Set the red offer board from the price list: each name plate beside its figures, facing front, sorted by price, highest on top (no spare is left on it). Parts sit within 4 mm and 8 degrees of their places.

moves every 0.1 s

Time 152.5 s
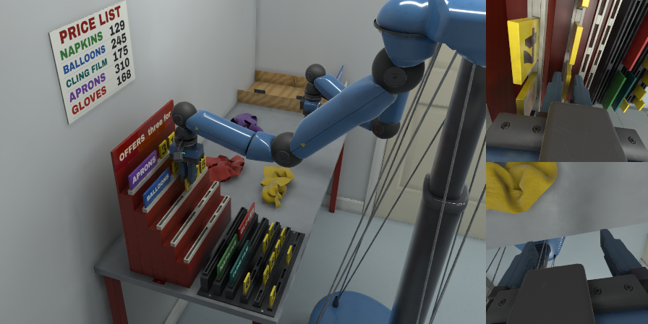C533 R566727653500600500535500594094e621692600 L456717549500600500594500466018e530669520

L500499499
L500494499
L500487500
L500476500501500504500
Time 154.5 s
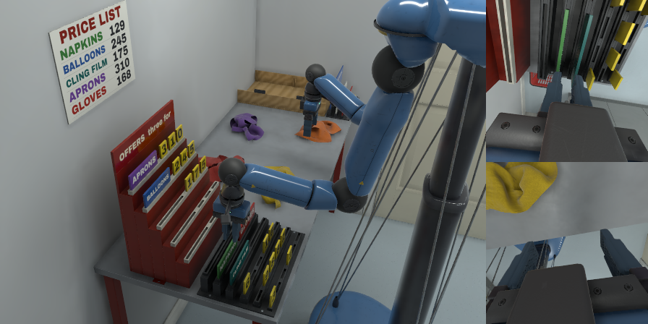C533 R566727653500600500535500594094e621692600 L492737501499600500594501465018e570691498

L513542482
L509534488
L505522495
L501511499
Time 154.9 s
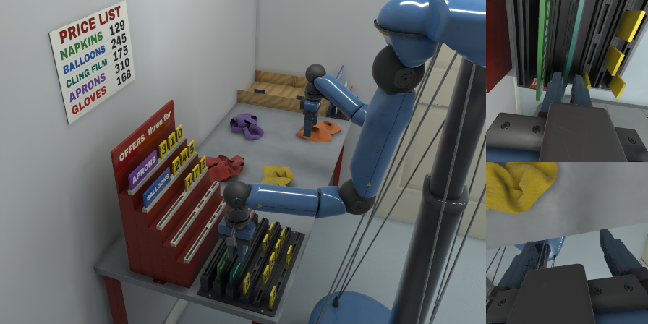C533 R566727653500600500535500594094e621692600 L495750497500600500594500465018e575691497

L500504500
hold
hold
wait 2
L500511500
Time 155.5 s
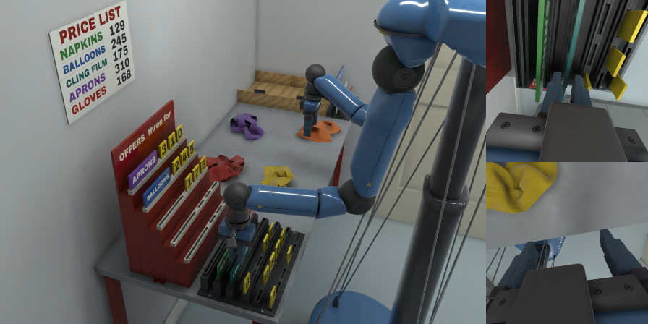C533 R566727653500600500535500594094e621692600 L495750497500600500594500465018e575691497

L499520500499499500500
L499516500
L499507500
hold
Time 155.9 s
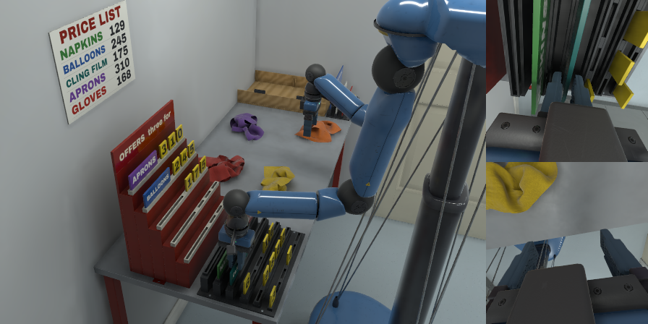C533 R566727653500600500535500594094e621692600 L495757497500600499594500466018e574691497

hold
L501500500500501500482
L501500500
hold
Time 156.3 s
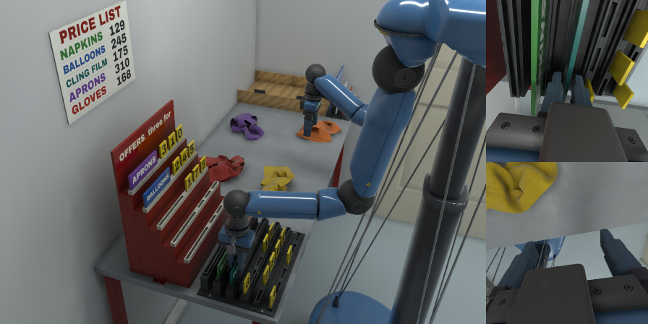C533 R566727653500600500535500594094e621692600 L495757497500600499594500465013e575691497

hold
hold
hold
L500499500
L500493500
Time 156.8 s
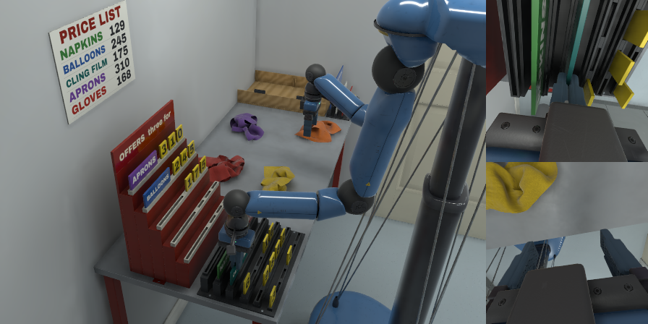C533 R566727653500600500535500594094e621692600 L495757497500600499594500465005e575691497

L500485500
L498472501
L494461502
L487456505
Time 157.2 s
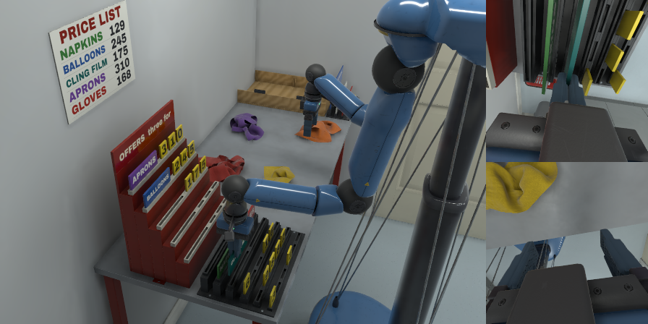C533 R566727653500600500535500594094e621692600 L493743498499600499594500466005e574691497

L480455507
L473457509501500501500
L468460511501499502500
L465463513502500504500
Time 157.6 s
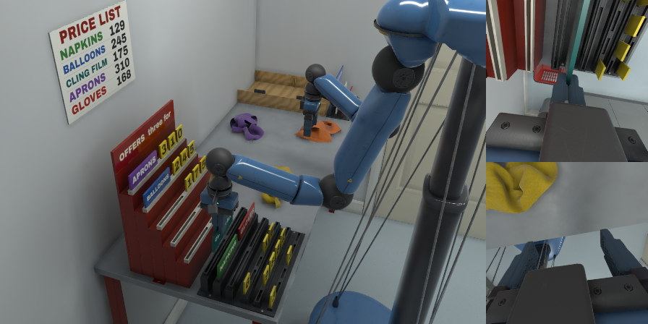C533 R566727653500600500535500594094e621692600 L480724502497600500594503466005e561688498

L463466514502500505500
L460470514502500504500
L458474515501500502500
L456478515499500499500
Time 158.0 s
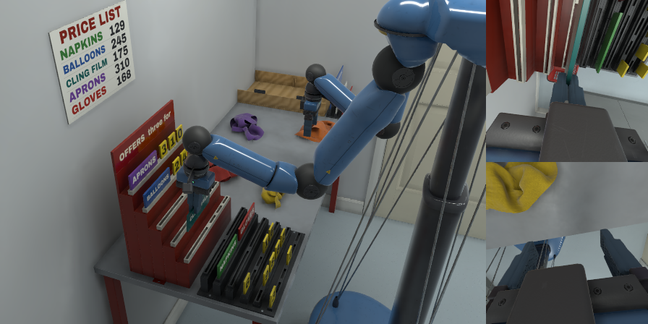C533 R566727653500600500535500594094e621692600 L462712508493600502594507466005e544682500

L456483515498500497500
L458491515499500496500
L463498513499500496500
L476505508
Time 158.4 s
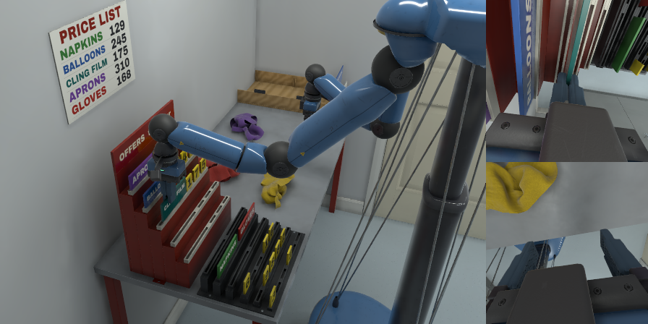C533 R565727653500600500535500594094e621692600 L445709514500600500594500466005e524667504

L490509504500500500500
L498506501
hold
hold
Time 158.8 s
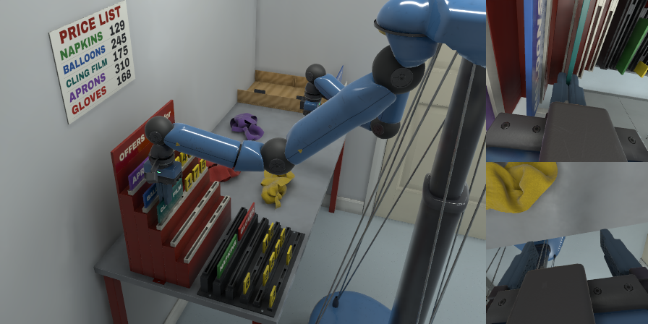C533 R566727653500600500535500594094e621692600 L443711515499600500594500466005e522665505

hold
L500501500
L500503500
L500504500
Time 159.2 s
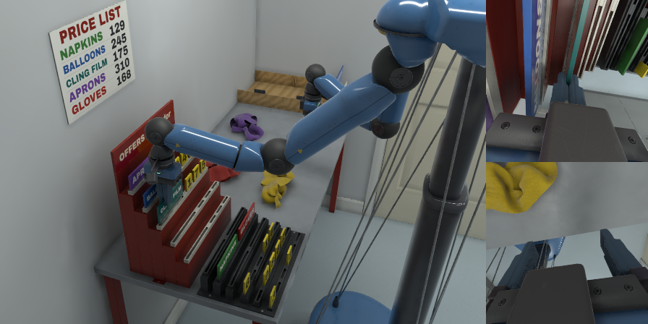C533 R566727653500600500535500594094e621692600 L443712515499600500594500466005e522665505

L501505500
L501505500
L500505500
L500505500
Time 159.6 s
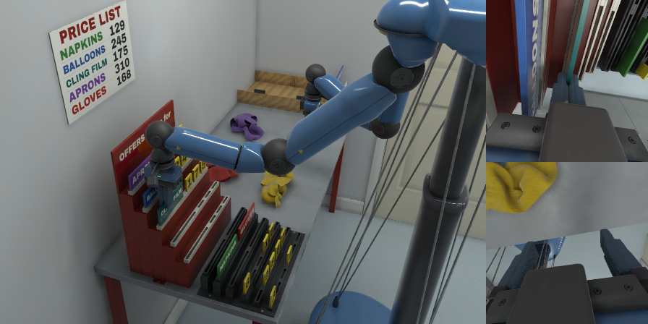C533 R566727653500600500535500594094e621692600 L443715515499600500594500466005e522666505

L500505500
L500506500
L500504500
L501501500
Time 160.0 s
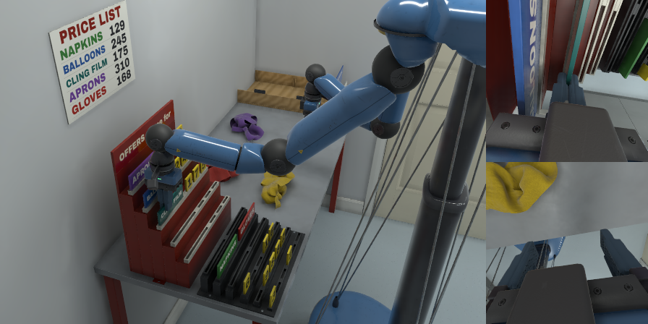C533 R566727653500600500535500594094e621692600 L443716515499600500594500466005e522666505

hold
hold
L500501500500500500513
hold
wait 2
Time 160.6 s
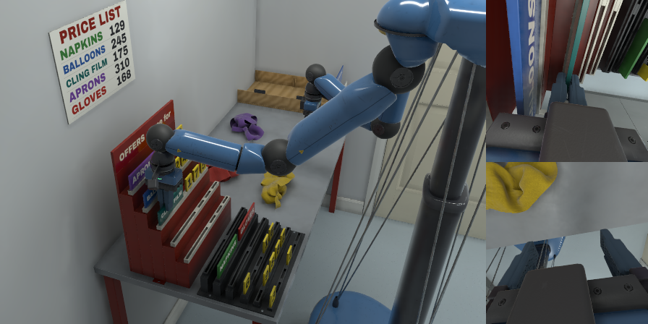C533 R566727653500600500535500594094e621692600 L443717515499600500594501466015e523666505

hold
hold
hold
L501494500
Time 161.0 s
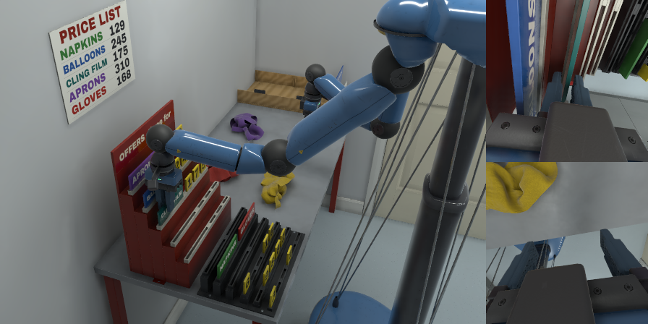C533 R566727653500600500535500594094e621692600 L443717515499600500594500466018e523666505

L501487500
L501478500501500503500
L502469500503500507500
L509467500504500510500
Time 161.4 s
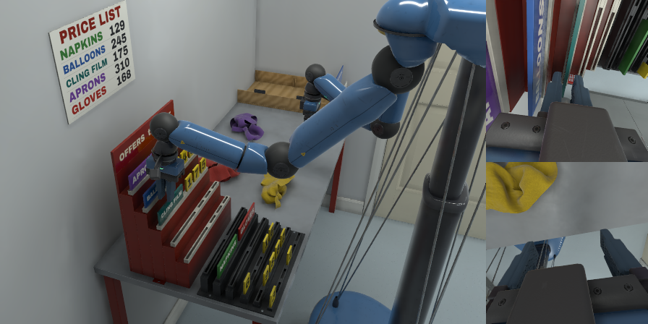C533 R566727653500600500535500594094e621692600 L444706515492600503594509466018e525668504

L517469501504500512500
L529480503503500510500
L539492504503500507500
L544505505502500504500
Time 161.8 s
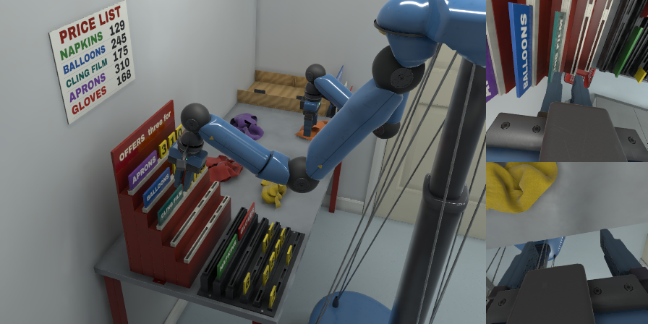C533 R566727653500600500535500594094e621692600 L458699516478597507591523467018e538678503

L546515505501500502500
L545522505500500500500
L544526504499500497500
L543529504499500495500
